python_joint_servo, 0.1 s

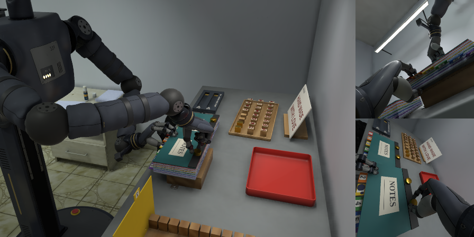R joints 77 22 -86 76 81 -49 -3, 618 8 897, 0 1 -100, 55 84 0, 6, tips 16 32 124, 17 61 125, 7 45 63, -10 42 56, -22 42 51. L joints 28 32 -90 92 -88 -90 120, 502 113 849, 99 2 -17, -17 -1 -99, 34, tips 15 -22 124, 24 -71 125, 7 -71 125, -11 -43 55, -22 -42 51. Torso joints 684. Base. Camera 846 -816 1433, -29 84 -45, 95 32 -2
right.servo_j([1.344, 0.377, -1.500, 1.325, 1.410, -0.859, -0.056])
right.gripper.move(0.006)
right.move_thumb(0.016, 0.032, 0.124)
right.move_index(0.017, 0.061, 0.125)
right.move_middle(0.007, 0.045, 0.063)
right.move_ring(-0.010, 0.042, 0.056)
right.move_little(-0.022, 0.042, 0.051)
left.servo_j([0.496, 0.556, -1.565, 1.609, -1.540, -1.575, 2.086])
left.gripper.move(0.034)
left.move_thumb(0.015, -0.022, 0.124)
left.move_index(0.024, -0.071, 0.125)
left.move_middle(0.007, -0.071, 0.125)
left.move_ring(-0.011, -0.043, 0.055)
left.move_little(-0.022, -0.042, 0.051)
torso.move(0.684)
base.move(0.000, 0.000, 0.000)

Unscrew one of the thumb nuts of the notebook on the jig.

right.servo_j([1.345, 0.378, -1.502, 1.321, 1.402, -0.860, -0.054])
right.gripper.move(0.000)
right.move_thumb(0.014, 0.045, 0.120)
right.move_index(0.018, 0.048, 0.120)
right.move_ring(-0.011, 0.042, 0.057)
right.move_little(-0.021, 0.042, 0.051)
left.servo_j([0.494, 0.562, -1.567, 1.617, -1.538, -1.576, 2.082])
left.gripper.move(0.019)
left.move_thumb(0.020, -0.069, 0.102)
left.move_index(0.021, -0.048, 0.117)
left.move_middle(0.006, -0.049, 0.116)
left.move_ring(-0.010, -0.044, 0.055)
